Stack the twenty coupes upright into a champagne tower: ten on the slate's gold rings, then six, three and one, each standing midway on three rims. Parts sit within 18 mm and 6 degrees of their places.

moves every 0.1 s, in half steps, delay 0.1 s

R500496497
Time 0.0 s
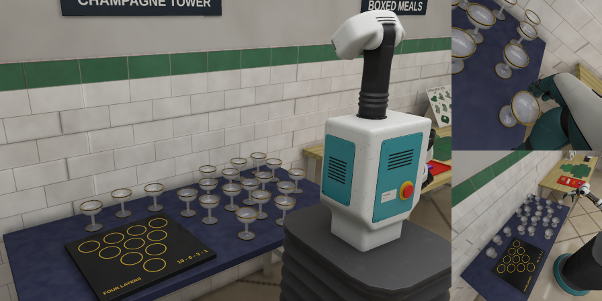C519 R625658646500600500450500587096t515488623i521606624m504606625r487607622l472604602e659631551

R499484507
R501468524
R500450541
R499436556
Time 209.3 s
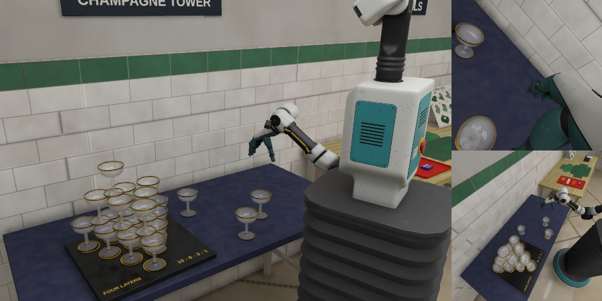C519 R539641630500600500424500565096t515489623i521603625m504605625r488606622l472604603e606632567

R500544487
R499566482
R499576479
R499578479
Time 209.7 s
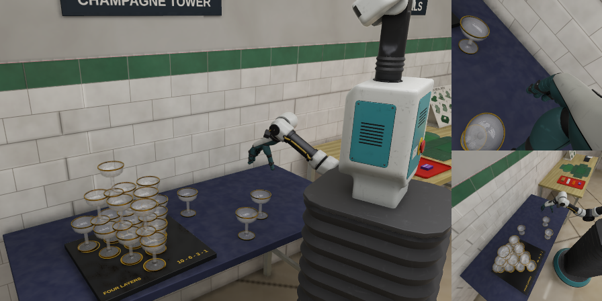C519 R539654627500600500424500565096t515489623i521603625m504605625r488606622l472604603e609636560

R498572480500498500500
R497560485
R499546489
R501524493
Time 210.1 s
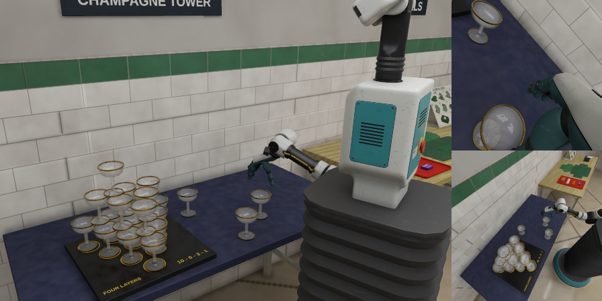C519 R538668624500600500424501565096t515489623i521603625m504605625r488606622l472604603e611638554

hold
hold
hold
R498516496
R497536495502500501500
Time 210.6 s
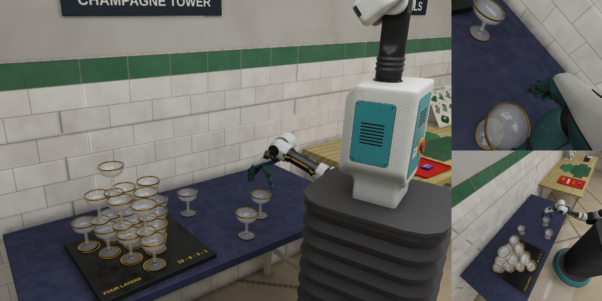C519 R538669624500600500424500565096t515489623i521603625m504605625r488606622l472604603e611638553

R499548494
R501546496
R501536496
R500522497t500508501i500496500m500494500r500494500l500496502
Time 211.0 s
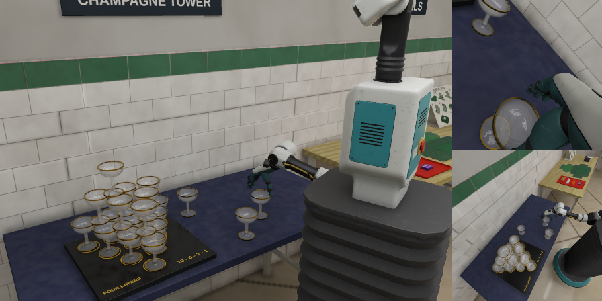C519 R538679623500600500424500565096t515489623i521603625m504605625r488606622l472604603e612639551

R500510497i500489500m500488500r500488500l500491505
R500504497m500488500r500488500
Rm500495500r500496500l500494503
Rt500507501i500503500r500497500
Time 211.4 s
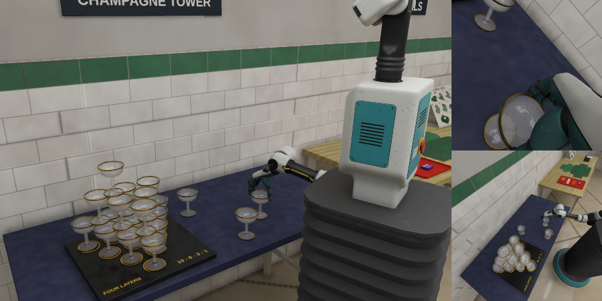C519 R538682623500600500424500565083t515495624i521593626m504594625r488594622l472595607e612639551

Rt501523502i500496502m500497500
Rt502535500i499487503m500492500
Rt502536498i499481501m501488499
Ri499479501m501486499
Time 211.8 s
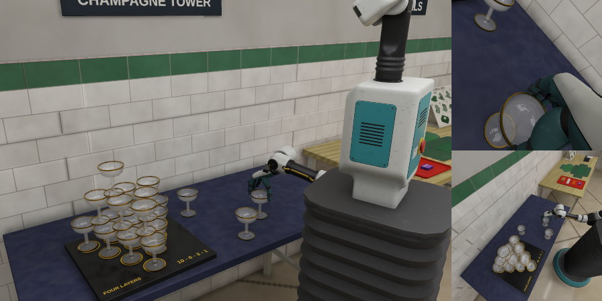C519 R538682623500600500424500565080t515502625i521597626m504596625r488593622l472594608e612639551

Rt501534497i499478501
hold
R500498500
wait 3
R500482497
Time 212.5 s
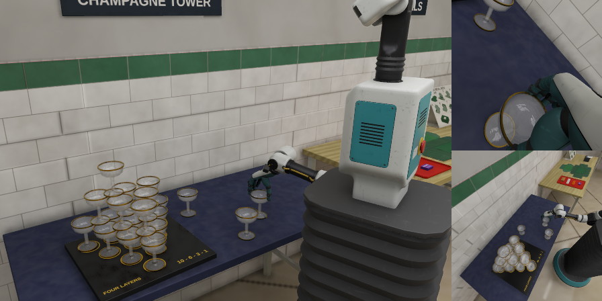C519 R538682624500600500424500565079t515502625i521596626m504596625r488593622l472594608e612639551

R500462497
R497440497500498500500
R494424498500496500500
R485408493500486500500
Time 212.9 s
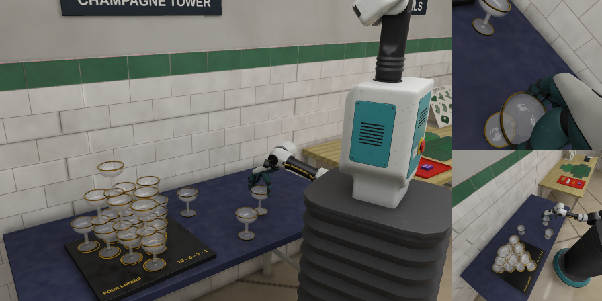C519 R538674623500600500423500564079t515502625i521596626m504596625r488593622l472594608e611638553

R475394490500476500500
R468392489500470500500
R463398488500466500500t500533498i500479501
R460402489500464500500
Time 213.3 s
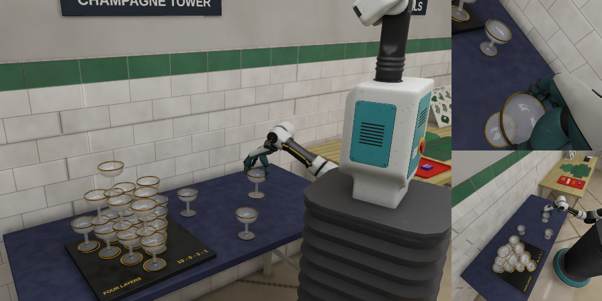C519 R532653622500600500413500549079t515502625i521596626m504596625r488593622l472594608e604634560

R459404487500462500500
R460406486500462500500
R462408487500462500500t502534497m500486499
R462408487500464500500
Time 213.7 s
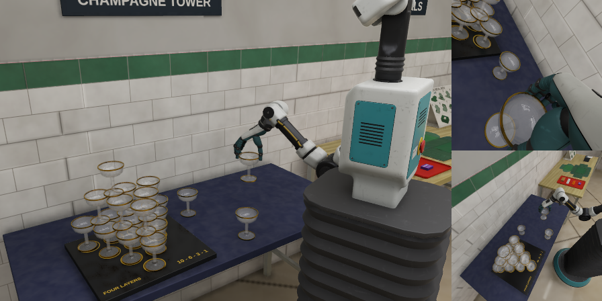C519 R524633620500600501403500523079t514501625i522595626m504596625r488593622l472594608e592625569

R462412487500464500500
R466420488500468500500
R472434490500474500500
R485462493499484502500t502533498i499480501m500487499
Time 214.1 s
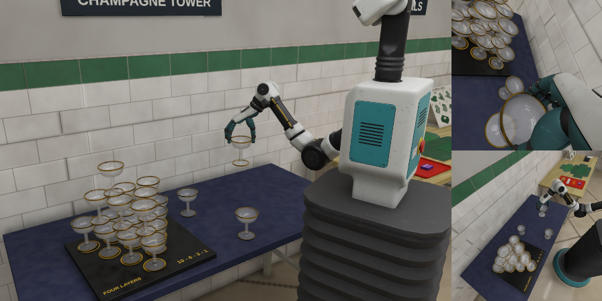C519 R516616618500600501400500498079t514502625i522595626m504596625r488593622l472594608e581614575

R497484495t502532498
R501494496500500500500
Rt502531499i499481502
hold
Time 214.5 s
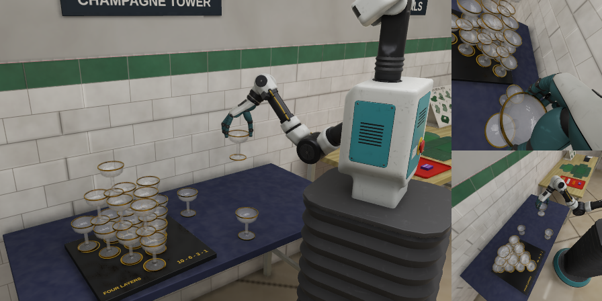C519 R515613618500600500400500494079t515501625i521595626m504596625r488593622l472594608e580613575

R500498497
Rt502533498i499480501
Rt503535498i499479501
R501498496
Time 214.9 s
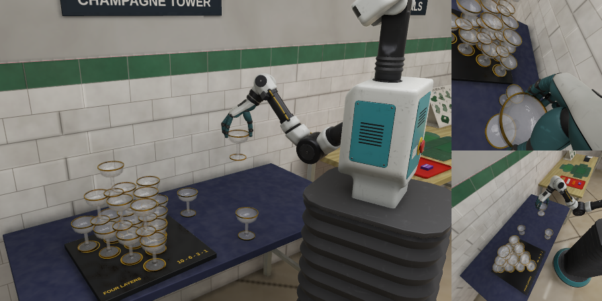C519 R514613618500600500400500494079t515501625i521595626m504595625r488592622l472594608e580613575

hold
hold
hold
B501500503
B504502513
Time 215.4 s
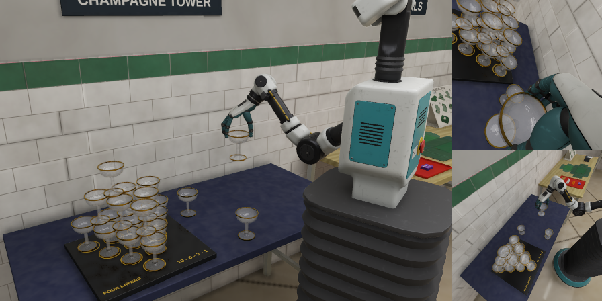C519 R514613617500600500400500494079t515501625i521595626m504595625r488592622l472594608e580613575

B507504528
B511505542
B515507554
B517508563
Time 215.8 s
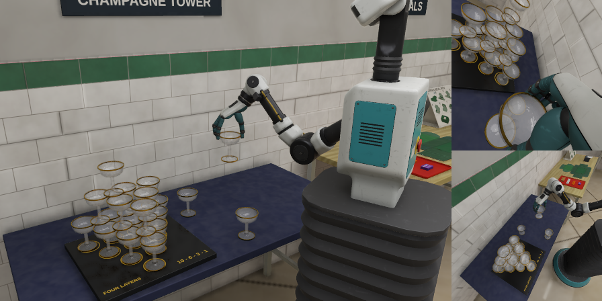C519 R500613609500600500401500485079t515501625i521595626m504595625r488592622l472594608e565613573

B519509570
B520510573
B520510574
B518510570
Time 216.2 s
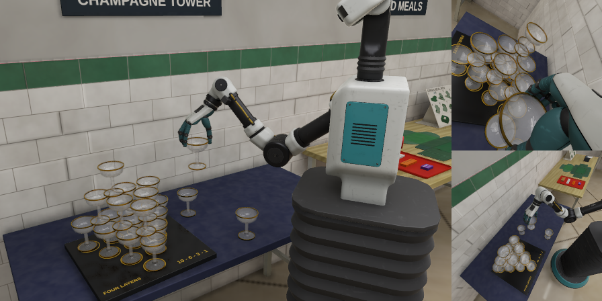C519 R467613587500600500407500464079t515501625i521595626m504595625r488592622l472594608e540613565

R505494497 B517509567
Rt501535498m500487500 B515508558
B512506547
B509504533
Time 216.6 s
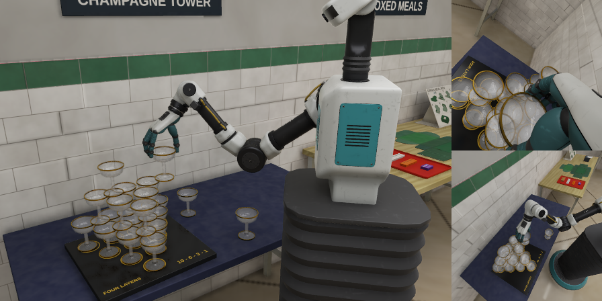C519 R444613561500600500415500447079t515501625i521595626m504595625r488592622l472594608e521613554

B505502518
hold
hold
hold
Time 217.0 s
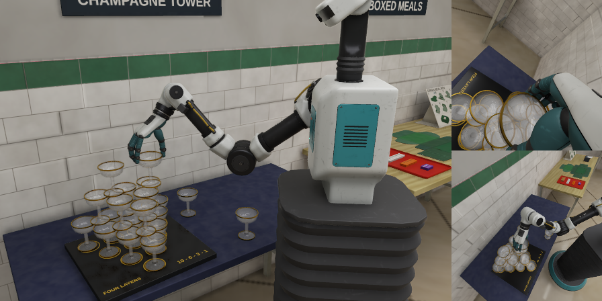C519 R439613554500600500418500443079t515501625i521595626m503595625r488592622l472594608e517613552

hold
hold
R488500493500494500500
R479504491500486500500
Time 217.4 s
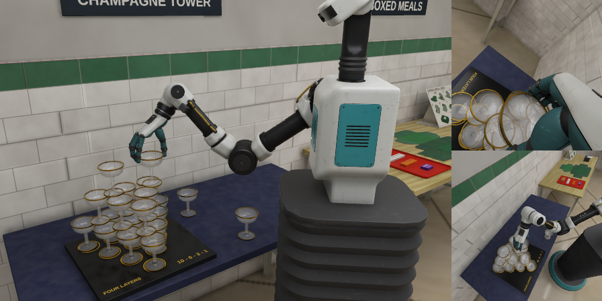C519 R439613554500600500418500443079t515501625i521595626m503595625r488592622l472594608e517612552

R469508488500480500500
R461512484500476500500
R455518482500476500500
R459524485500476500500
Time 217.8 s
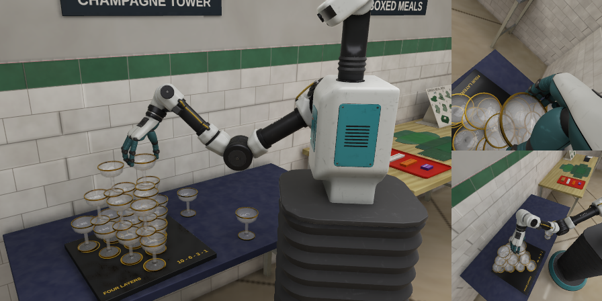C519 R431616552501600500428500431079t515501625i521595626m503595625r488592622l472594608e511606550

R473530489502484501500
R488532493500492503500
R498524496
R503514497500498500500t500526499i500484501m501490499
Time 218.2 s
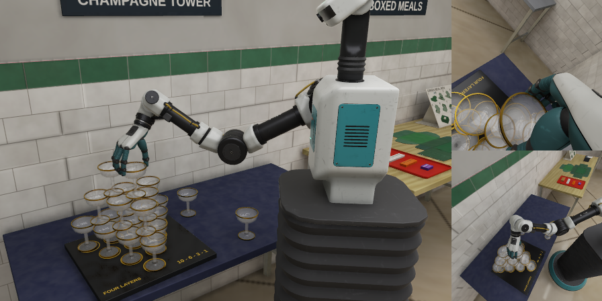C519 R426623550500600500435500424079t515501625i521595626m503595625r488592622l472594608e510604550

R503504497t500509501i500495501m500497500
Rt500499500i500501500m500501500r500501500l500501500
Rt500497500m500503500r500504500l500503499
Rt500496500i500502500m500505500r500506500l500505498
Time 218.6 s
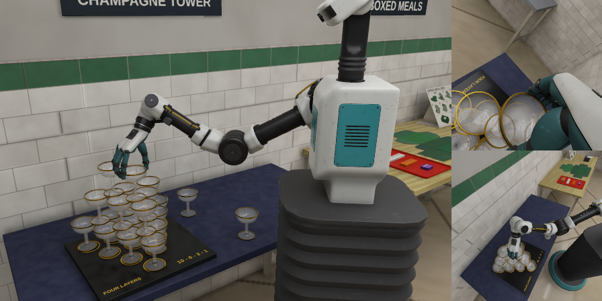C519 R426625550500600500436500423083t515499625i521597626m504596625r488593622l472594608e510604549

Rt500490498i500506499m500511500r500513500l500510495
Rt501489497i500508498m500508500
Rt500493498l500506497
hold
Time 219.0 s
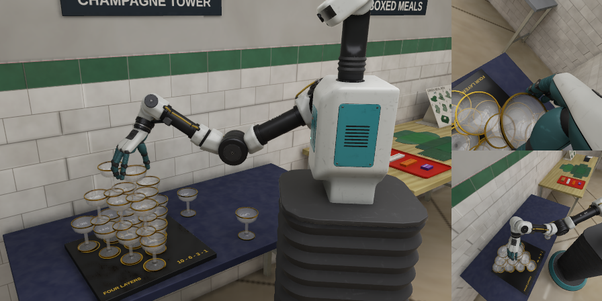C519 R426625550500600500436500423096t515488623i521603625m503606626r488606622l472603603e510604549

hold
Ri500501500
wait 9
R504494498
hold
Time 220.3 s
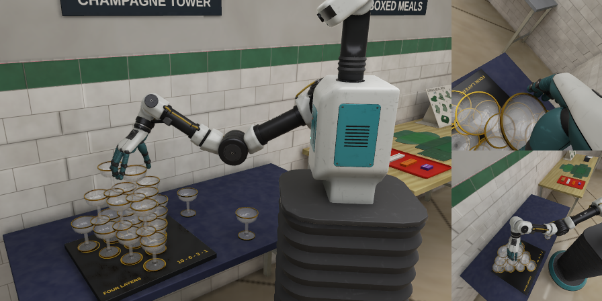C519 R426625550500600500436500423096t515488623i521606624m504606625r488606622l472604602e510604550

hold
hold
R503482497
R504466501
R510452510500502503500
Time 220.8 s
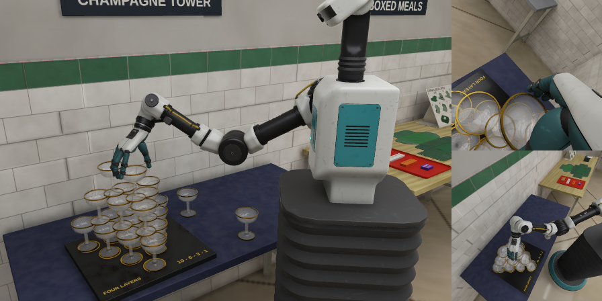C519 R426623550500600500436500424096t515488623i521606624m504606625r488606622l472604602e509603550

R516448528502506501500t500502501i500499501m500499500r500499500l500499500
R527458555500510500500
R536474580500514500500
R541496589500514500500
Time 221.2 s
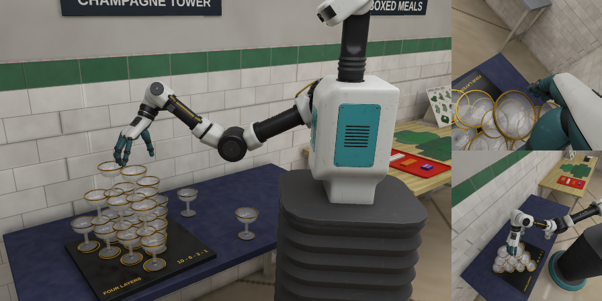C519 R430614559499600500432500427096t515489623i521604625m504605625r488605622l473601604e512603559

R543506591500516500500
R542522588500516500500
R540536581500514500500
R538548574500514500500
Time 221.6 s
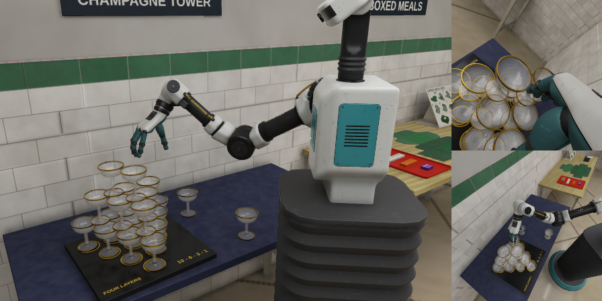C519 R439617579499600500424500435096t515489624i521603625m504605625r488605622l473600605e522607574

R538556571500514500500
R538560571500514500500
R536562570500514500500
R536566567500514500500
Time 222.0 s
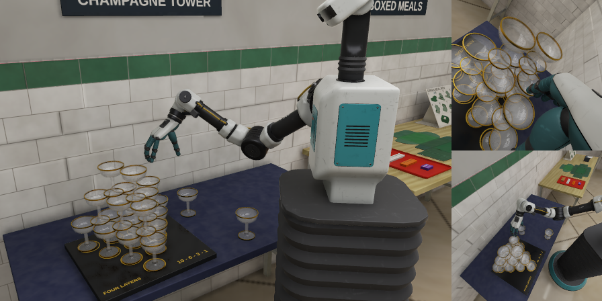C519 R446630595500600500417500444096t515489624i521603625m504605625r488605622l473600605e535611585

R535566564500514500500
R532566562500514500500
R529570562500514500500
R526574560502514501500
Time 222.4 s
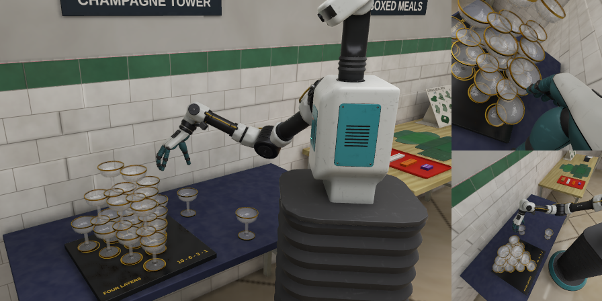C519 R453645609500600499412500453096t515489624i521603625m504605625r488605622l473600605e545612591

R526576557503514500500
R524570550501512498500
R519562541500510500500
R513552528502508501500
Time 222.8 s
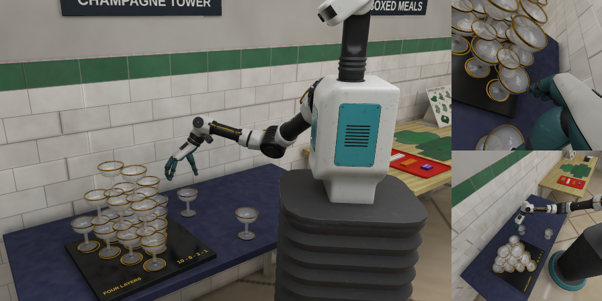C519 R458662622500600500408500461096t515489624i521603625m504605625r488605622l473600605e548613592

R511540519502506501500
R507520508
hold
hold
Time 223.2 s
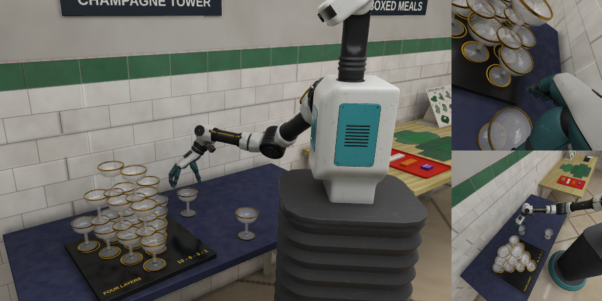C519 R460669626500600500406500465096t515489624i521603625m504605625r488605622l473600605e547613591

hold
R505514504500502500500
R507532511500504500500
R505544509
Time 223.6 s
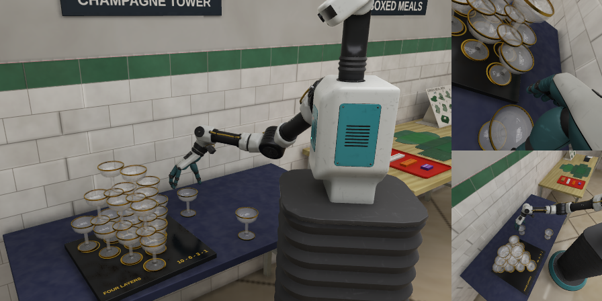C519 R461673627500600500406500466096t515489624i521603625m504605625r488605622l473600605e546613591

R502544504
R504536498
R504520498t500507501i500496500m500494500r500495500l500495503
R504508498i500489500m500488500r500489500
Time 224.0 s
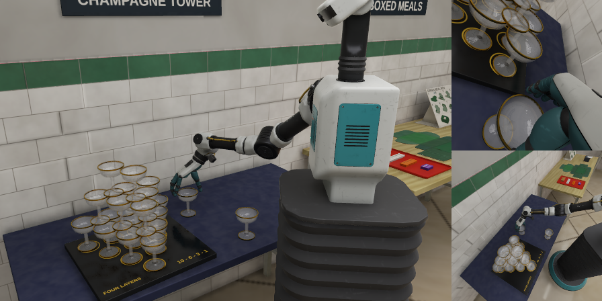C519 R461682628500600500406500466096t515491624i521602625m504604625r488604622l473599605e542612589

R503500497t500507501m500488500r500489500
Rt500504500i500504499m500495500r500496500l500498501
Rt500501500i500506499m500501500r500496500l500498501
Rt500515502i500496501m500498500
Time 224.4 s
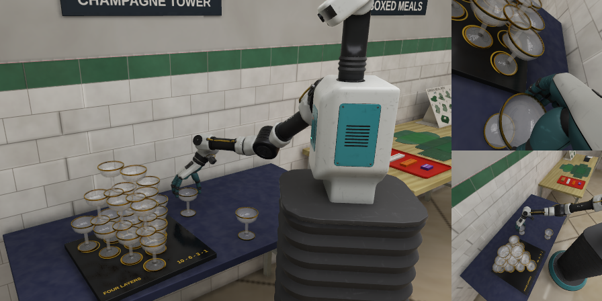C519 R461682628500600500406500466086t515497624i521600626m504595625r488595622l473595607e541612588

R503496497t501528501i500483502m501492500
Rt502539498i500479501m501489499
Ri499481501m501487499
R503494497i499481501m500486499r500495500
R503480497t501535497
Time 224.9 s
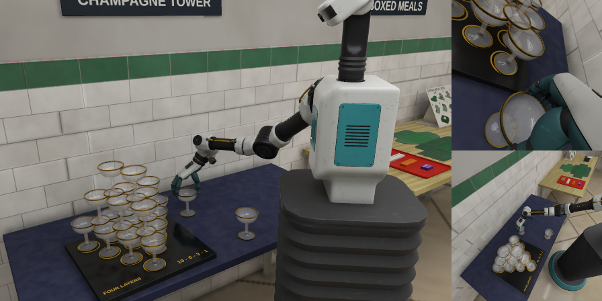C519 R461682628500600500406500466078t516502625i522595626m504596625r488593622l473593608e541612588

R503464497i499481501r500495500
R501444496r501495500
R501426493500502500500
R495412483500508500500
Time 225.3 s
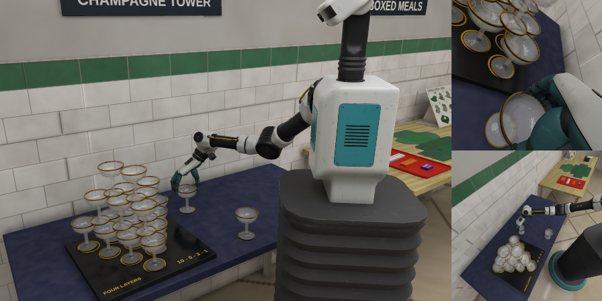C519 R460674628500600500406500466078t516502625i521595626m503595625r487591622l473593608e547613591

R490404474500512500500
R485402467500516500500
R483400463500518500500
R481404459500518500500
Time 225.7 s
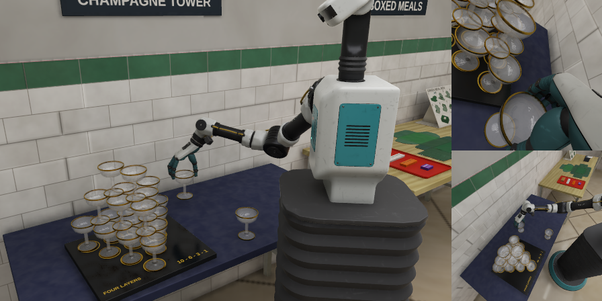C519 R458654622500600501403500476078t516502625i521595626m503595625r488591622l473593608e552613594

R478404457500520500500
R477406456498520499500
R475408454498520499500
R470412451500522500500t499535497m501486499r501495500
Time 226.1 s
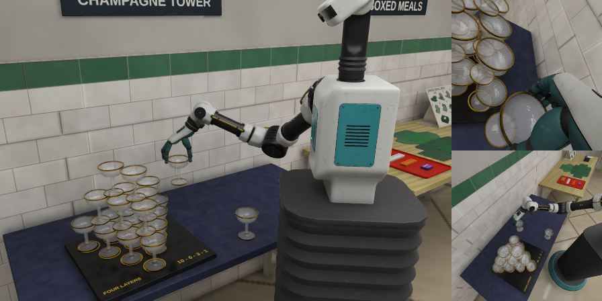C519 R453635614500600500400500490078t516502625i521595626m503595625r488591622l473593608e546613591

R465418444500522500500
R457432435500522500500
R449448426500522500500
R442468420500520500500
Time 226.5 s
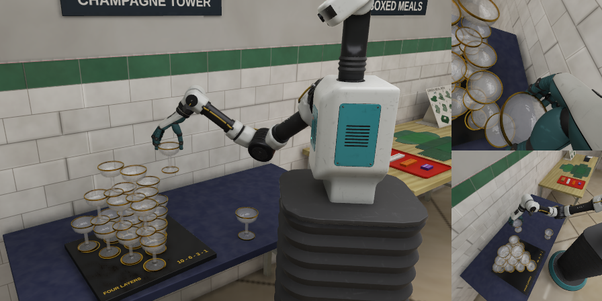C519 R444619602500600500400500507078t515502625i522595626m504595625r488591622l473593608e530613577

R440482418502520501500
R446492426503518500500
R452496436502516501500
R462498449500512500500
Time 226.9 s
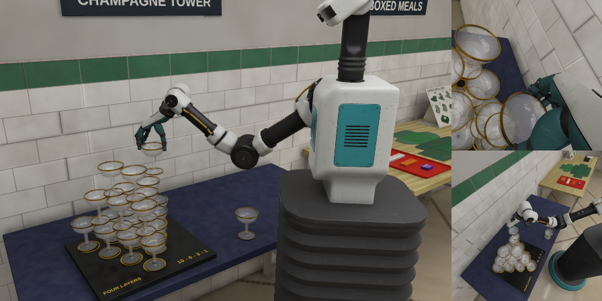C519 R432616585500600500402500521078t515502625i522595626m504595625r488591622l473593608e517611557

R473502460500510500500
R485500477
hold
R503496497
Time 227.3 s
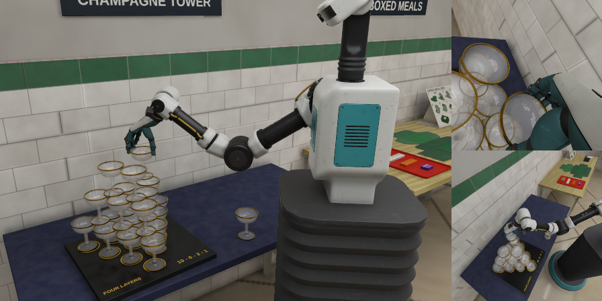C519 R426617579500600500404500527078t515502625i522595626m504595625r488591622l473593608e514609551

hold
R501498496
R490504484500504500500
R481512472500508500500
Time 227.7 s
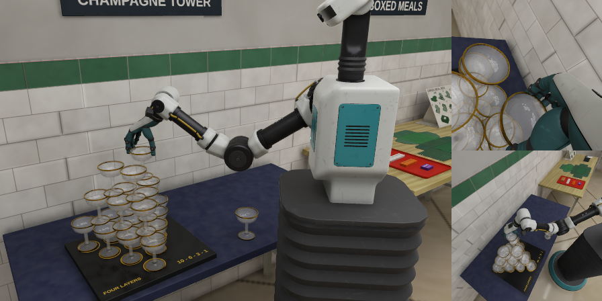C519 R426618579500600500404500527078t515502625i522595626m504595625r488591622l473593608e514609550

R483522473502506501500
R491528480502504501500
R498524490
R501514496t499526499i498486501m501490500r501496500
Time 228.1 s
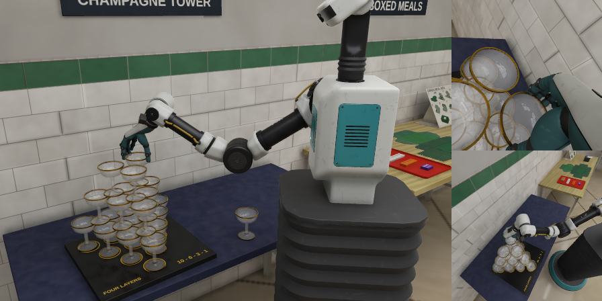C519 R422623574500600500405500531078t515502625i522595626m504595625r488591622l473593608e514610546

Rt500509500i499495500m500496500r500499500
Rt500499500i500501500m500501500r500501500l500501500
Rt500497500i500502500m500503500r500504500l500503499
Rt500496501i500502501m500506500r500506500l500505498
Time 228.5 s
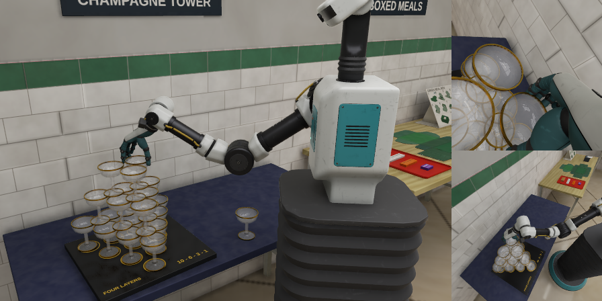C519 R422625574500600500405500531082t515499625i521596626m504596625r487592622l473593608e514611546

Rt500490499i500505500m500511500r500514500l500510495
Rt500490498i500508498m500509500r500511500
Rt500493498m500505500r500508500l499506497
Rl499504498
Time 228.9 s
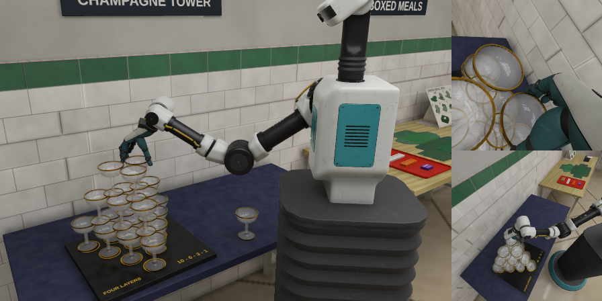C519 R422625574500600500405500531096t515490624i522603625m504607625r487605622l473601604e514611546

hold
hold
hold
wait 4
R501482498
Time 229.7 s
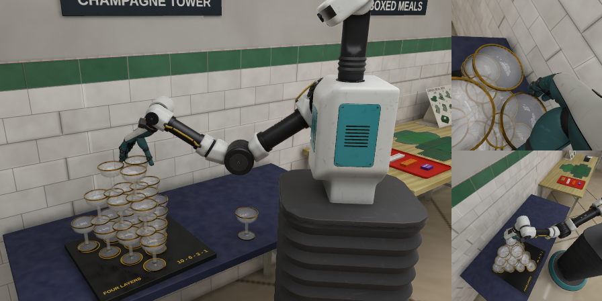C519 R422625574500600500405500531096t515488623i521606624m504607625r487607622l472605602e514611546

R503464500
R514450501500502500500
R532446508t500501501i500499501m500498500r500499500l500499501
R560454518500504500500
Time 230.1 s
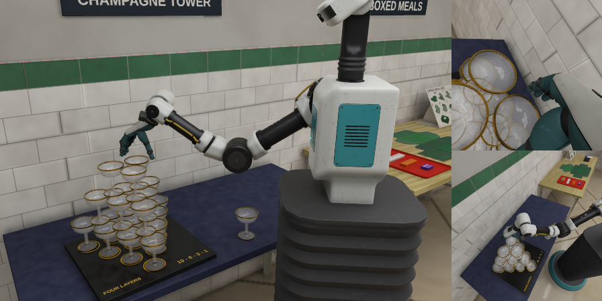C519 R425616575500600500405500532096t515488623i522606624m504607625r487606622l472604602e513609547

R585476525500506500500
R598498528498506499500
R600516526498506499500
R594536524501506498500
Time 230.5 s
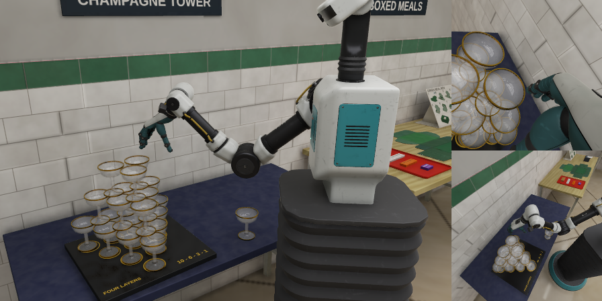C519 R444615581499600500407499536096t515489623i521603625m504605625r487606622l472603603e524619555

R586552518501506498500
R582564512
R576568510498504499500
R573572508498504499500
